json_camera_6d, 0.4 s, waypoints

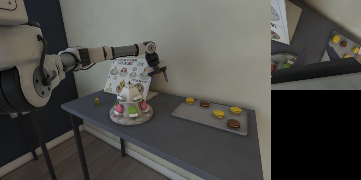R 157 -50 843, 39 81 45, 92 -37 -14, 62. Base. Camera 1225, -5 -94 -32
{"arm": {"position": [0.157, -0.050, 0.843], "rotation": [-0.048, -0.467, 0.883, 0.920, -0.366, -0.143], "gripper": 0.062}, "base": [0.000, 0.000, 0.000]}

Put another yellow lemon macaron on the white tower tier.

{"arm": {"position": [0.265, -0.023, 0.834], "rotation": [0.170, -0.779, 0.603, 0.931, -0.075, -0.358], "gripper": 0.062}, "base": [0.000, 0.000, 0.000]}
